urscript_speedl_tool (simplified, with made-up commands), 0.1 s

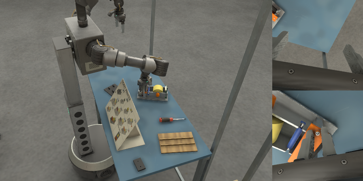R 72 1187 1405, 0 100 0, -78 0 -63, 16. L -124 792 1700, 0 100 0, -43 0 91, 110. Base. Camera 2124, 0 64 76, 100 0 0

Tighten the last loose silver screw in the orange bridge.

right: speedl(in_tool([0.000, 0.000, 0.000, 0.00, 0.00, 0.00]), a=5)
right: rq_move(213)
left: speedl(in_tool([0.000, 0.000, 0.000, 0.00, 0.00, 0.00]), a=5)
left: rq_move(0)
set_base([0.000, 0.000, 0.00])
